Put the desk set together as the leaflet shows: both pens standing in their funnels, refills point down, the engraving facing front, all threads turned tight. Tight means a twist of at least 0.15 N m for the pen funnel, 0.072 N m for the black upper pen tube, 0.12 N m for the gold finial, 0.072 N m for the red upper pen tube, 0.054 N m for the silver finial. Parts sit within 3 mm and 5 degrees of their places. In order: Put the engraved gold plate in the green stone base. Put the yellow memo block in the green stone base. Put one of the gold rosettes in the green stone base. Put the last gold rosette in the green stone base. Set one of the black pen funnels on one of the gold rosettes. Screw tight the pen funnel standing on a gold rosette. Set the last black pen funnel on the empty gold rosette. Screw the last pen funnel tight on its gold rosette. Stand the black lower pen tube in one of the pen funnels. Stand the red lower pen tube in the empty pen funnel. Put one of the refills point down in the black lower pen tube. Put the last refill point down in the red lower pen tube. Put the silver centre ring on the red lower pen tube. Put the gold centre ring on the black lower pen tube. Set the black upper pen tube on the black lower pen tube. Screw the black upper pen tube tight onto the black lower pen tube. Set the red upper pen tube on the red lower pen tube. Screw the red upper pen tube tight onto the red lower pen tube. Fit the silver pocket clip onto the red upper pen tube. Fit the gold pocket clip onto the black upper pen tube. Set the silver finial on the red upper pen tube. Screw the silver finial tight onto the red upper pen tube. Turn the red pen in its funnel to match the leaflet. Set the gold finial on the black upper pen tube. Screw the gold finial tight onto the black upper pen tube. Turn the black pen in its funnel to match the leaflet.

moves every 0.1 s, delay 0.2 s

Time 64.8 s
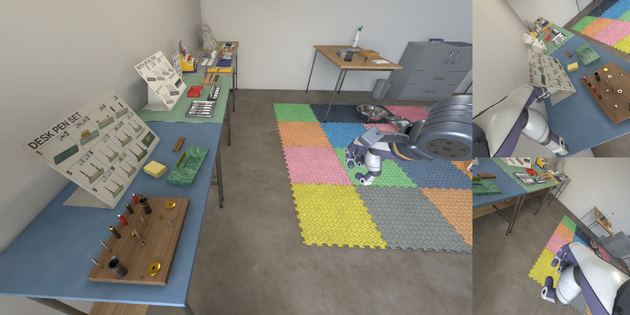C542 R589587321499600500512500599011t518528607i518566608m506543574r490541566l479539559e641541233 L391569315500600500487500401096t515512623i521394624m504394625r487393622l472396602e363577236 E507541

hold
hold
hold
hold
hold
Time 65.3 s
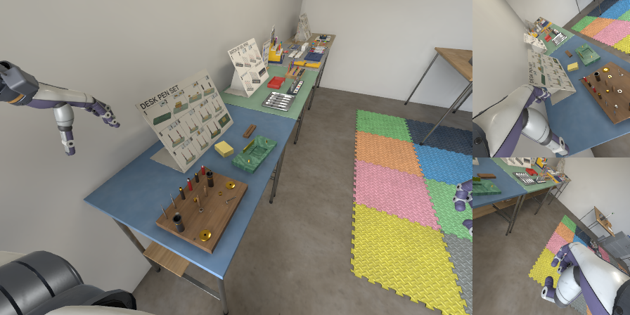C544 R610586296499600500537500593011t518528607i518566608m506543574r490541566l479539559e638540197 L417569340500600500462500407096t515512623i521394624m504394625r487393622l472396602e370577272 E522542

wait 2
Lm500503500
Li498500500m500520498r500513502l500503502
Li496500500m500547483r501546492l502524507
Li495500500m502556459r502562468l506556494
Li496500500m502541454r502551450l507562465
Lm502517466r501522456l505540454
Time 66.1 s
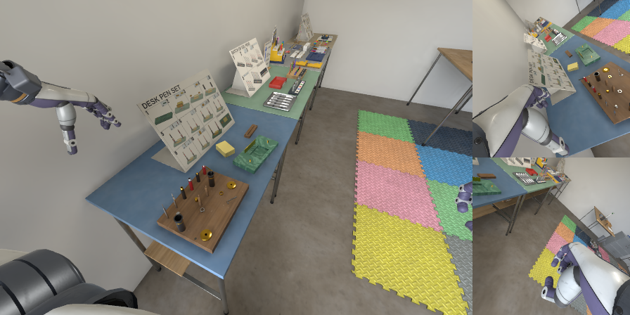C544 R610586296499600500537500593011t518528607i518566608m506543574r490541566l479539559e638540197 L417569340500600500462500407080t515512623i518394624m504439609r488437614l474422609e370577272 E522542

Lr501505477l502511463
Lm500501495l500500487
Lr501500498l501500497
L505500506500498500500r500500498l500500498
L513500513500494500500r500500498l500499497
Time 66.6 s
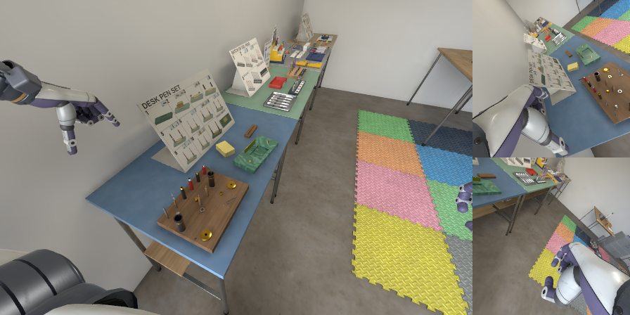C544 R610586296499600500537500593011t518528607i518566608m506543574r490541566l479539559e638540197 L417569340500600500462500407072t515512623i515395624m506457574r490460570l479462562e370577272 E522542

L521500522500491500500r500500498
L527500528500489500500r500500498
L531500533500487500500r500500498
L534500536500485500500
L535500536501484500500
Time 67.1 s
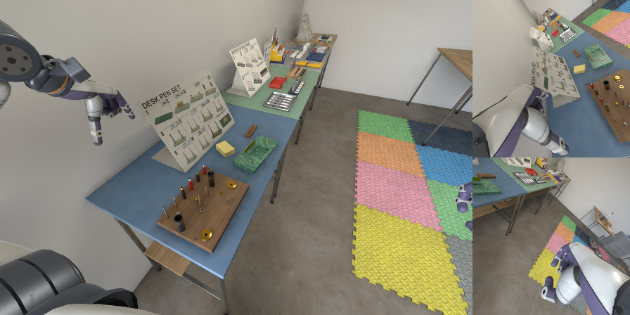C544 R610586296499600500537500593011t518528607i518566608m506543574r490541566l479539559e638540197 L427569351500600500476499403072t515512623i515395624m506457574r490460567l478461560e371568278 E522542

L536499537501484500500
L534499535501486500500
L531500532501487500500e526466532
L525500526501489499500
L520500521501491499500
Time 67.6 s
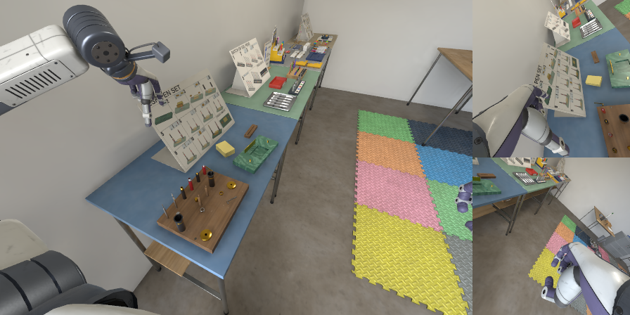C544 R610586296499600500537500593011t518528607i518566608m506543574r490541566l479539559e638540197 L445569370499600500503500400072t515512623i515395624m506457574r490460567l478461560e379543296 E522542

L512499513501494500500
hold
L500500500500500500500
hold
hold
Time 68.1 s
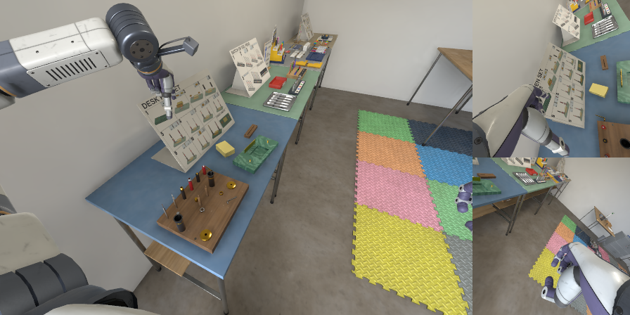C544 R610586296499600500537500593011t518528607i518566608m506543574r490541566l479539559e638540197 L453569378500600500515500401072t515512623i515395624m506457574r490460567l478461560e388534306 E522542

hold
hold
Le500508503
Le500513505
Le501512505
Le501510504
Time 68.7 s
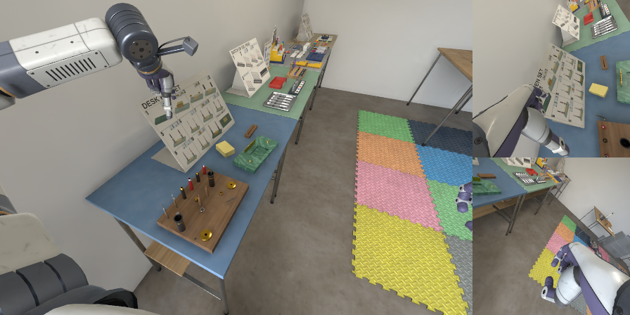C544 R610586296499600500537500593011t518528607i518566608m506543574r490541566l479539559e638540197 L453569378500600500514500401072t515512623i515395624m506457574r490460567l478461560e388537307 E522542

Le500513504
hold
hold
hold
hold
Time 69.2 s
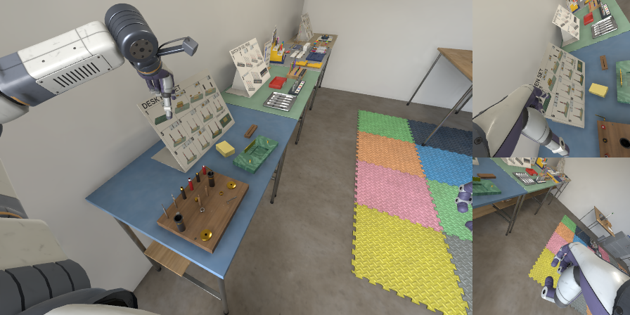C544 R610586296499600500537500593011t518528607i518566608m506543574r490541566l479539559e638540197 L453569378500600500514500401072t515512623i515395624m506457574r490460567l478461560e388542308 E522542

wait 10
L500489500
L500477500e503488500
L500465500e506478499
L500458500e507472497
L500452500e510472499
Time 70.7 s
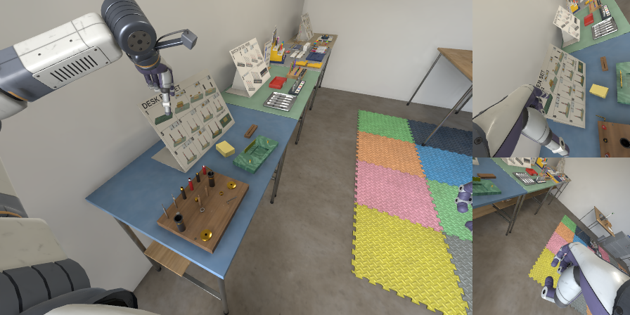C544 R610586296499600500537500593011t518528607i518566608m506543574r490541566l479539559e638540197 L453562378500600500514500401072t515512623i515395624m506457574r490460567l478461560e390537308 E522542

L500450500
L500450500
L501451500
L501455499
L500461499e514483502
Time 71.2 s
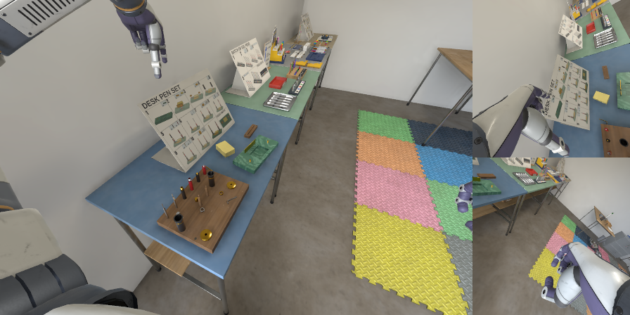C544 R610586296499600500537500593011t518528607i518566608m506543574r490541566l479539559e638540197 L453536378500600500514500401072t515512623i515395624m506457574r490460567l478461560e396522308 E522542

L500469500
L500479501
L500489501
hold
hold
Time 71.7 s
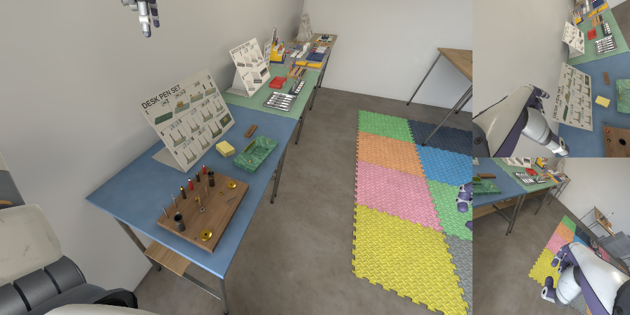C544 R610586296499600500537500593011t518528607i518566608m506543574r490541566l479539559e638540197 L453519378500600500514500401072t515512623i515395624m506457574r490460567l478461560e402515309 E522542

hold
L499500500
L497500499500499500500
L491500499501498501500
L485501498501497501500
L479502497501495502500e488501490
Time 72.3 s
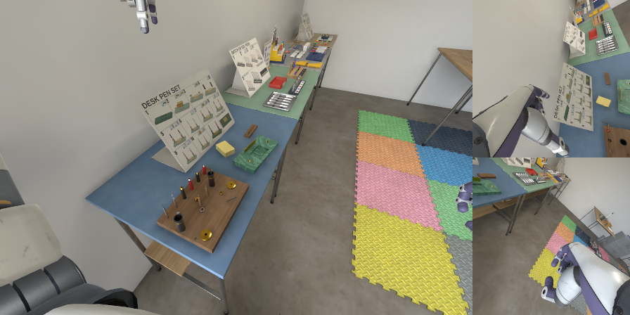C544 R610586296499600500537500593011t518528607i518566608m506543574r490540566l479539559e638540197 L451519377499600501516501401072t515512623i515395624m506457574r490460567l478461560e401516308 E522542

L473504497502494502500e485500486
L469505495502493502500e482503484
L464509494502492502500e481506483
L461512493501492503500e479508481
L460516492501492503500e478511480
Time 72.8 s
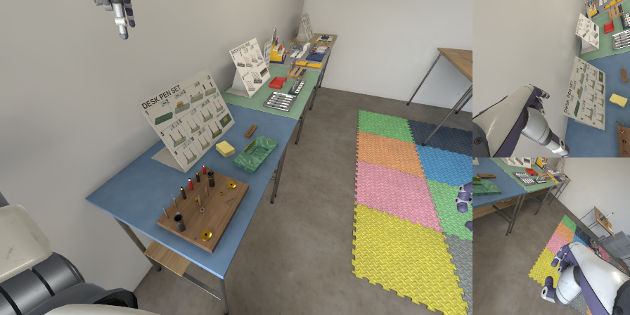C544 R610586296499600500537500593011t518528607i518566608m506543574r490541566l479539559e638540197 L436521375495600504527505404072t515512623i515395624m506457574r490460567l478461560e393517301 E522542

L460520491500491502500e478515481
L462526490499492501500e478519481
L466531489499493500500e479522482
L471536489498494499500e480527484
L478541490497496499500e483530488
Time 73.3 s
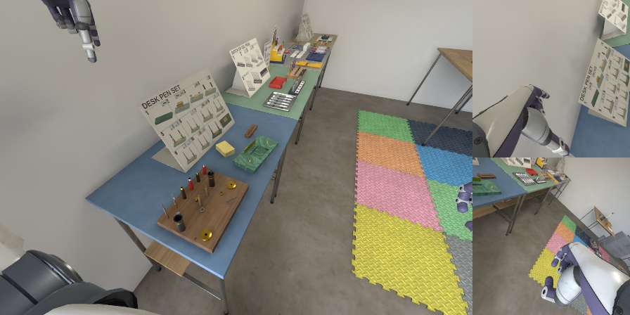C544 R610586296499600500537500593011t518528607i518566608m506543574r490541566l479539559e638540197 L415533370492600503541506409072t515512623i515395624m506457574r490460567l478461560e381527291 E522542

L487544492497498499500e486531491
L496545493497500498500e489533494
L505544494497502498500e493533499
L515544495497504498500e496534503
L523541496498506497500e499532507
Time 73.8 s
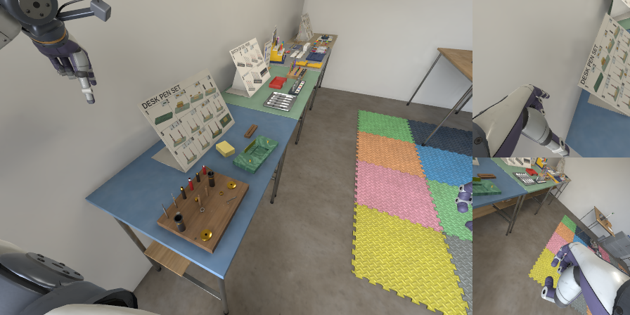C544 R610586296499600500537500593011t518528607i518566608m506543574r490541566l479539559e638540197 L410557365496600498543500410072t515512623i515395624m506457574r490460567l478461560e374545286 E522542

L531538496498508497500e502530508
L536532495499509498500e505528513
L539527495499510499500e507525515
L542522495500511498500e510522517
L542518495501511499500e511518517
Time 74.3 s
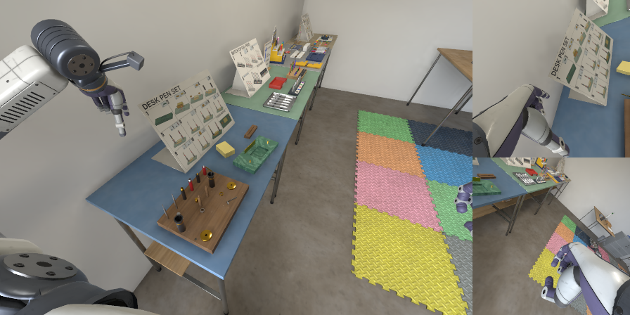C544 R610587296499600500537500593011t518528607i518566608m506543574r490541566l479539559e638540197 L424575363499600496531496405072t515512623i515395624m506457574r490460567l478461560e375558290 E522542

L540514494501510499500e512513517
L537510493501510499500e512510516
L532508493502509500500e511508514
L528505493502508500500e508506511
L523503494501507500500e508503510
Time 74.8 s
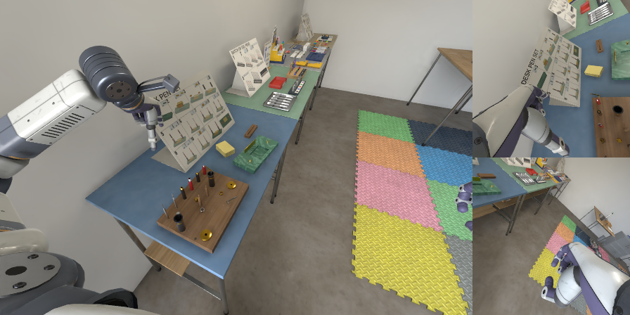C544 R610586296499600500537500593011t518528607i518566608m506543574r490541566l479539559e638540197 L447583360499600498511498401072t515512623i515395624m506457574r490460567l478461560e382568301 E522542

L517503495501505500500e506502507
L511502497501503500500
hold
L501500500
hold
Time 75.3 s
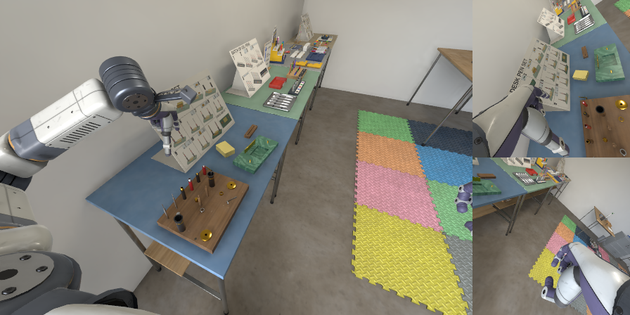C544 R610587296499600500537500593011t518528607i518566608m506543574r490541566l479539559e638540197 L455585358499600500503500400072t515512623i515395624m506457574r490460567l478461560e385569305 E522542

hold
L505506507500498500500t500495501i500508501
L510513516500495500500
L514519525500492500500t500495501i500506501
L517523530500490500500t500495501i500504501
L520526533500489500500i500500501
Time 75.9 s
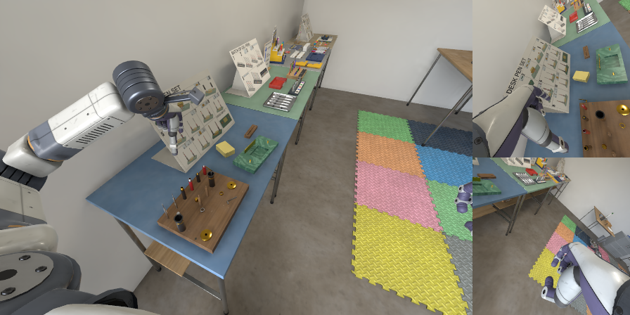C544 R610587296499600500537500593011t518528607i518566608m506543574r490540566l479539559e638540197 L459589364499600500510500400063t515507624i515402625m506457574r490460567l478461560e391575310 E522542

L521527534500489500500t500497500
L522529536501488500500
L521529537501488500500
L521529537501488500500e535511517
L521528536501488500500
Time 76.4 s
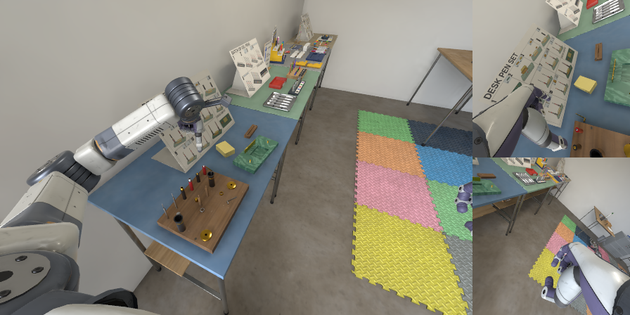C544 R610587296500600500537500593011t518528607i518566608m506543574r490541566l479539559e638540197 L469604383500600499531499405059t515503624i515402626m506457574r490460567l478461560e409585321 E522542

L521528536501488500500
L522528536501488500500
L521528536501488500500
L520527535501489500500
L517524530501490500500
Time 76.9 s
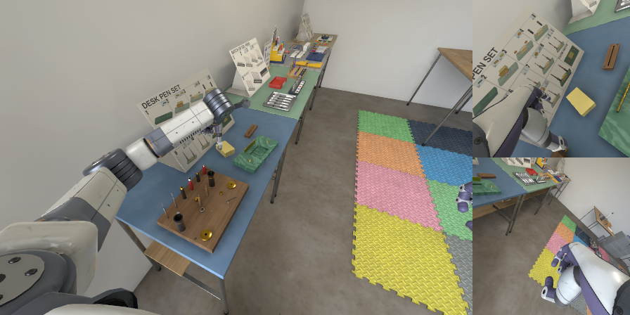C544 R610586296500600500537500593011t518528607i518566608m506543574r490541566l479539559e638540197 L481619402500600499551499414059t515503624i515402626m506457574r490460567l478461560e431589329 E522542

L515519525501491500500
L511514518501494500500
L507509513501496500500
L503505507
hold
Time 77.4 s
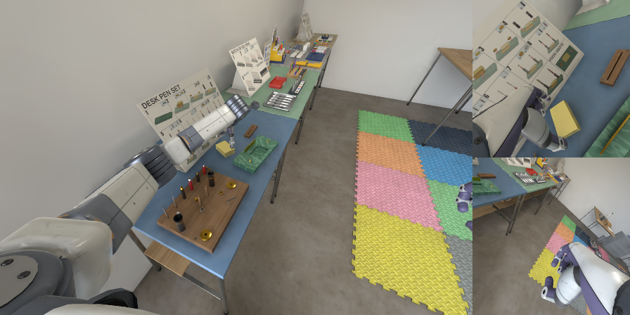C544 R610586296499600500537500593011t518528607i518566608m506543574r490541566l479539559e638540197 L488628414500600499562500422059t515503624i515402626m506457574r490460567l478461560e449588332 E522542

hold
hold
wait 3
L499504499
L498509499
L497511499500501499500
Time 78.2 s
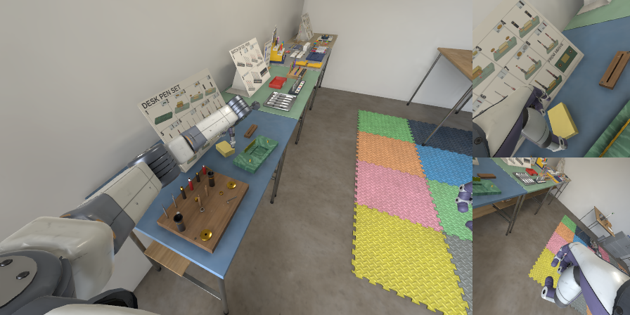C544 R610586296499600500537500593011t518528607i518566608m506543574r490540566l479539559e638540197 L488629415500600500563500422059t515503624i515402626m506457574r490460567l478461560e450588331 E522542

L497511499
L498511499
L500510499
L501510500e499501498
L500510500
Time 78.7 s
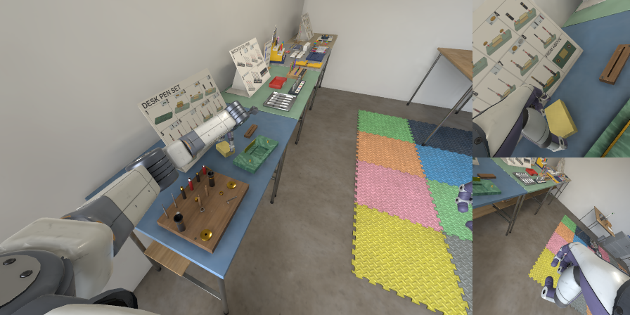C544 R610586296499600500537500593011t518528607i518566608m506543574r490541566l479539559e638540197 L487634414501600500562500421059t515503624i515402626m506457574r490460567l478461560e448590330 E522542

hold
hold
L500500500
Lt500494500i500509497
Li500510495
hold
